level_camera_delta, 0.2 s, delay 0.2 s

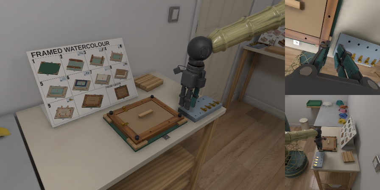R 213 431 658, -1 100 0, 79 1 62, 23. Camera 1316, 3 52 85, 100 -5 0

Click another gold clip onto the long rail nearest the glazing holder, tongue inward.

R580503529500500499500
